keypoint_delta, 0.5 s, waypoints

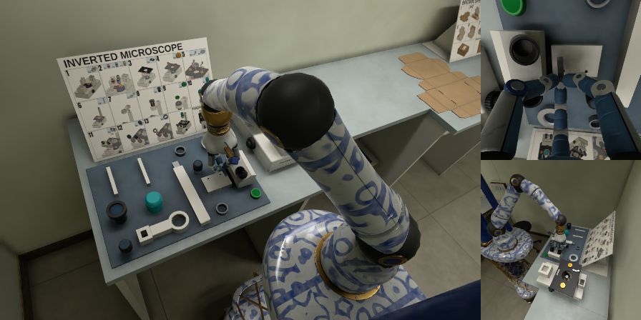R 37 682 514, 13 99 -2, -99 13 6, 7, tips 0 -11 146, 10 5 146, -11 6 146. Base. Camera 754, 11 78 62, 99 -14 0

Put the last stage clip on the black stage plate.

R563416565493502501507500500t500513493i482490488m519490488 B500500500
